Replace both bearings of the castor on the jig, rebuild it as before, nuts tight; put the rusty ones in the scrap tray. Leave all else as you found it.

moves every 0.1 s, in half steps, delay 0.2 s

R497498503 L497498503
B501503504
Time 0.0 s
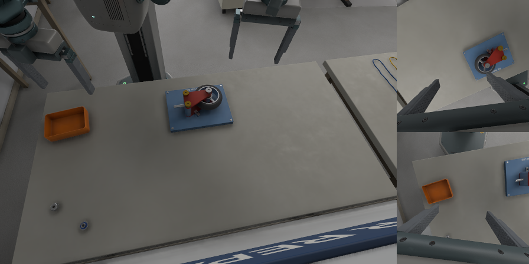C562 R409615343500600500599500487128e337560388 L544610372500600500401500513128e561563453

B505511515
B510522530
B514533544
B517542556
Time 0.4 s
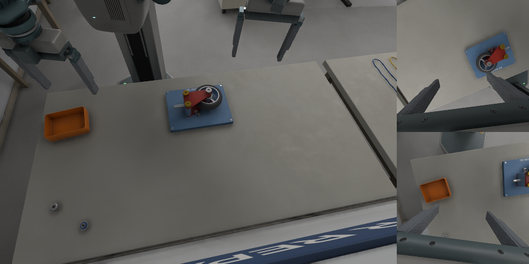C562 R414615342500600500600499490128e340560386 L549610375501600500400501510128e563563455

B520549565
B521554572
B521556575
B521556574
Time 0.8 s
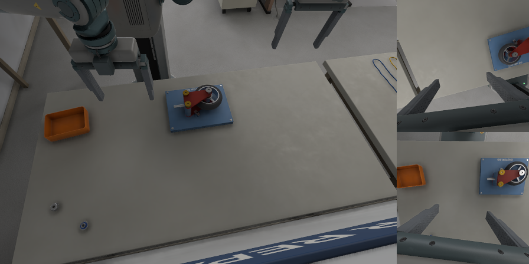C562 R459615336500600500600500507128e374560368 L586611391500600500400500493128e583563471

R496496504 B520553571
L494494503 B518548564
B516540554
B513530542
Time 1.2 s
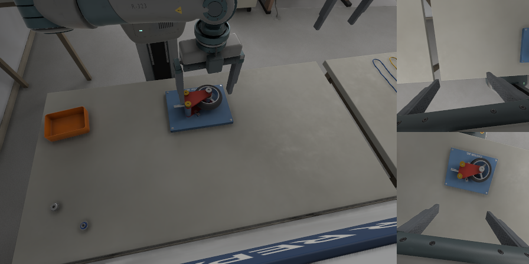C562 R513615340499600500596501528128e423560354 L626611420500600500404500472128e606564498

B509519528
B504509513
hold
hold
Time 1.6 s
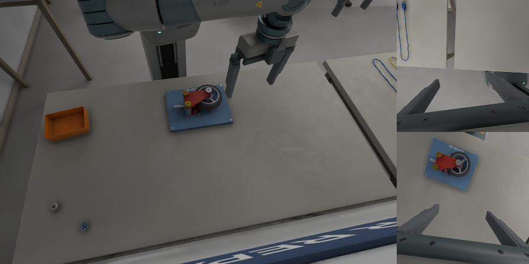C562 R540615347499600500592501538128e454560349 L643611439499600500408499462128e617563517

hold
hold
hold
hold
